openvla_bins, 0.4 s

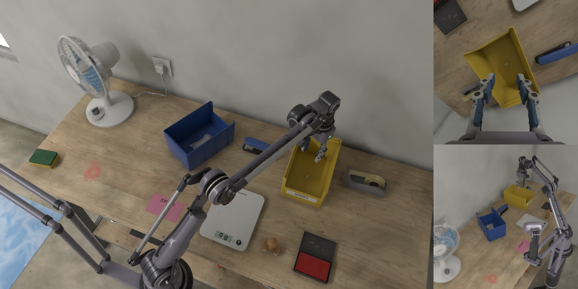R 313 23 1156, 3 59 81, -62 -62 47, 45. Camera 1156, -3 -59 -81

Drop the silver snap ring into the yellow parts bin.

done
